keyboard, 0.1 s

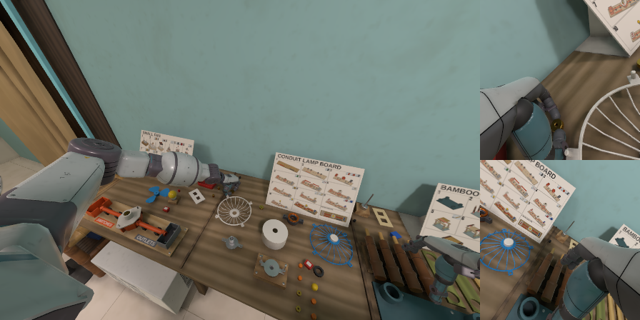R 557 562 193, -2 100 -7, 34 7 94, 119, tips 21 -14 152, 30 130 154, 6 130 154. L -48 754 676, 1 100 1, -64 1 -77, 8, tips 24 -36 133, 27 -77 135, 9 -53 90. Base. Camera 1553, 0 60 80, 100 0 0

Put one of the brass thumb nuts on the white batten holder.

L> r8 x8 middle 1 1 -1
